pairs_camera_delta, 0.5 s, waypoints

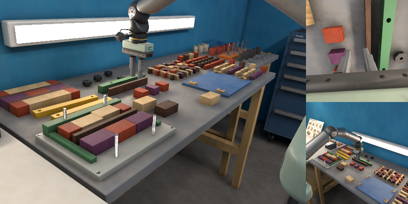R -62 -104 978, -7 92 38, -80 -28 54, 26. Base. Camera 351, 7 -92 -38

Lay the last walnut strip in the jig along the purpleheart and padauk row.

position x=-4 y=-12 z=+42 rotation rx=+0.2 ry=+0.0 rz=+0.1
